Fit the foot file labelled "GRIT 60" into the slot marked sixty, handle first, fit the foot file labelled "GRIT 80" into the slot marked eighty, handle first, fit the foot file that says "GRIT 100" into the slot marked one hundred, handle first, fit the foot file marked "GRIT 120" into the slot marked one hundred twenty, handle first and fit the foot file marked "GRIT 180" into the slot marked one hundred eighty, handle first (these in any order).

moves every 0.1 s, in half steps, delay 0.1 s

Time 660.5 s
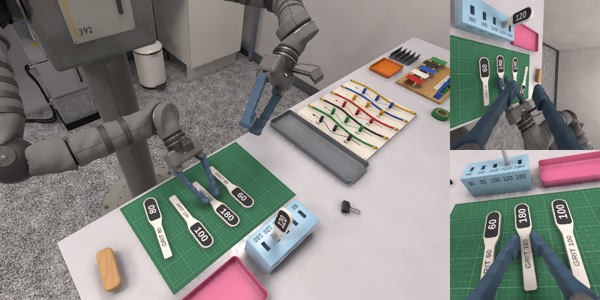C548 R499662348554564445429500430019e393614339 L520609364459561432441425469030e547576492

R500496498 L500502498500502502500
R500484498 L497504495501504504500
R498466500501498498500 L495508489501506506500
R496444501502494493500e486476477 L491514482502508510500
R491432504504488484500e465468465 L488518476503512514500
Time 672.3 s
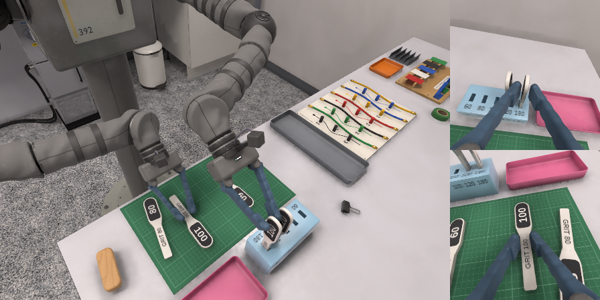C548 R483662335547567442423500436019e380608331 L529626312554555436423500436016e527580430

R510444514499484486500 L459468568498510517500
R513448519497478480500 L468474572496514526500
R516454525498472476500 L477484572496518534500
R520458530498468474500 L482488570495522538500
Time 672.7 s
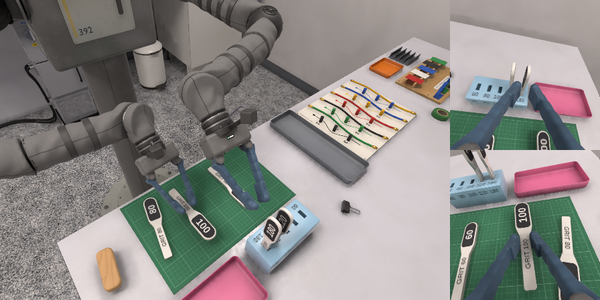C548 R484654337554564445427503432019e378605329 L523621322547557433421494439016e533579438

R520460532497466472500 L484492570494524543500
R519460534497464470500 L486492567494524543500
R518460533497464470500 L486494567495524545500
R517462535497464470500 L486492567495524545500
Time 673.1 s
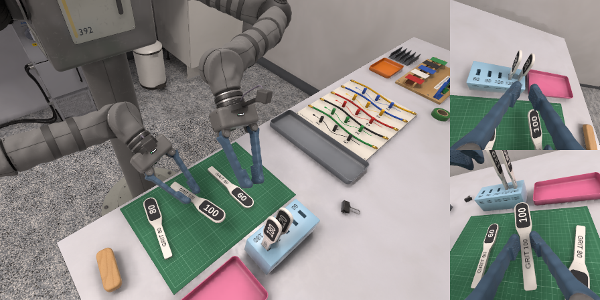C548 R487647341571554455441512420019e371602326 L521619333527563427417476449016e541578455

R517460535497464470500 L486492569495524545500
R517462535497464470500 L486490569493526545500
R517460535497464470500 L486490567493526545500
R517462535497464470500 L488490569493524545500
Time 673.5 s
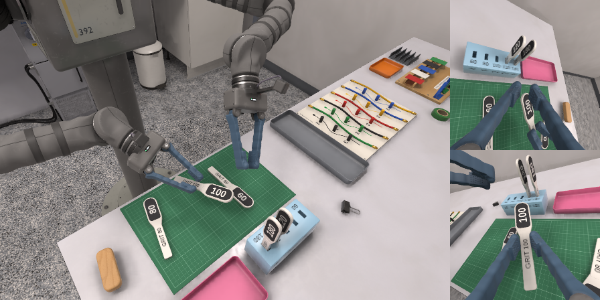C548 R490641346586541469459518411019e363599325 L519618343502564423420455460016e546577471

R515462535497464470500 L488488569493524545500
R515462535497464470500e468504504 L490488568492524543500
R514462534497466472500 L491488564492524543500
R514464532498468474500 L492488560494522541500
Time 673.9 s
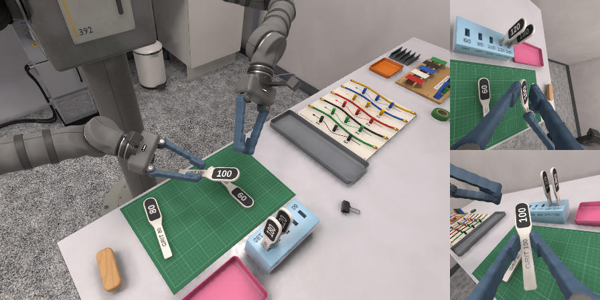C548 R493635352596526486480521404019e357599325 L516617354478559423428436472016e548576486

R511472526499474478500 L494490549494518534500
R507480519498480484500 L495490538496514526500
R503488512
R501494506499494494500 L499496511
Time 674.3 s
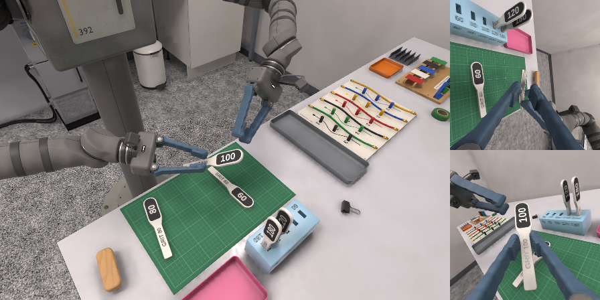C548 R495630356599513500497522402019e354602327 L515616362459551424439423481016e547579495

L497498505499502502500
hold
hold
R500500500 L500500500
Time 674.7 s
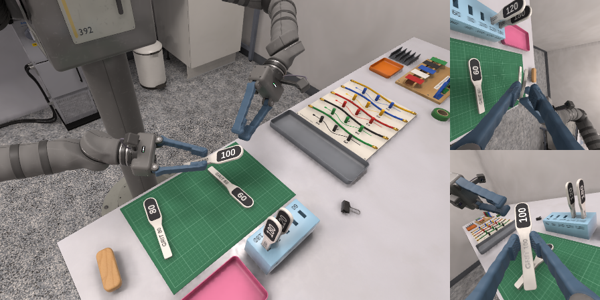C548 R495629357599511503500521402019e353603328 L515615364456549425441421482016e546580497

L500502498500500500512
L496506493e502496491
L490512484500500502500
L482520469
L477528458502500501500
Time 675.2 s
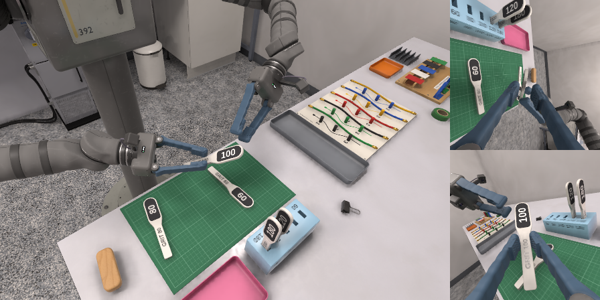C548 R495629357599511503500521402019e353603328 L514616363456549425441421483027e546580496

L477530458502500501500
L481524466
L488516478
hold
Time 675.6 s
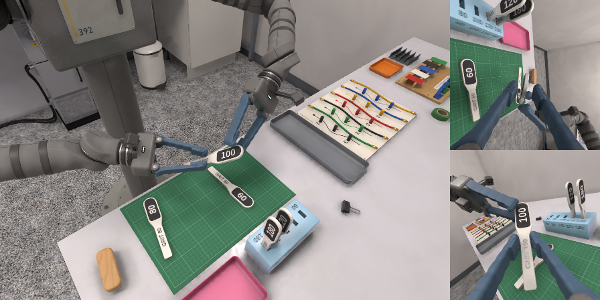C548 R495629357599511503500521402019e353603328 L511620357455549425442420482028e546582489

hold
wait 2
L500500500500500500472
hold
hold
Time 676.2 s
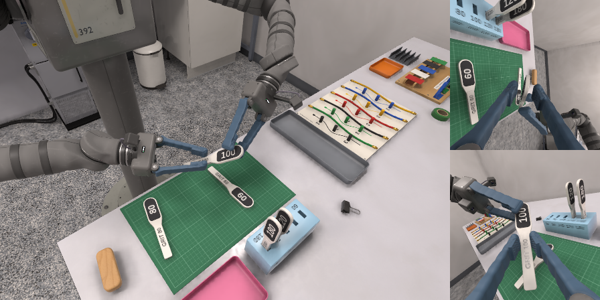C548 R495629357599511503500521402019e353603328 L510621356456549425442420482028e546583487

hold
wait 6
R500500500500500500519
hold
hold
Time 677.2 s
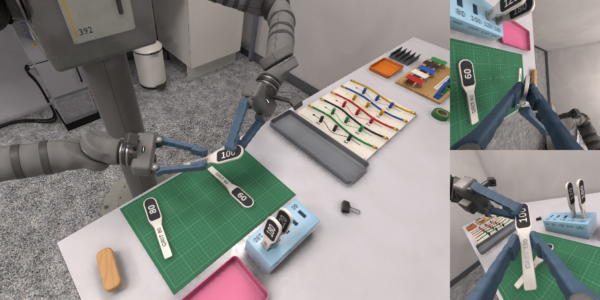C548 R495629357599511503500521402019e353603328 L510621356456549425442420482006e546583487

hold
hold
hold
R496494499 L502502501
R491486496 L506506501
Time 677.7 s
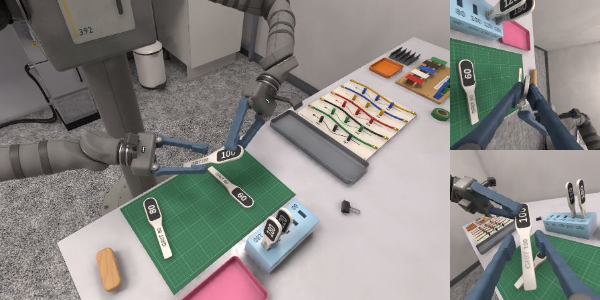C548 R495629357599511503500521402038e353603328 L510621356456549425442420482006e546583487

R486480495500502502500 L512506497501498496500
R484478496501506506500 L520506491501494487500
R491486496500512510500 L527500483502488477500
R502502500501518514500 L531492476504482468500
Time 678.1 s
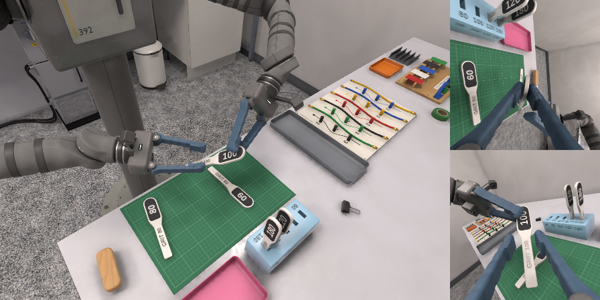C548 R493627356599512502499521402038e352601327 L512622355457550425441422481006e546583487

R513520503501522520500 L532484470505478462500e511438469
R520532507501526522500 L533478465506476457500
R523538509502526524500 L534474463505476455500
R525540508502528526500 L536472462505476455500
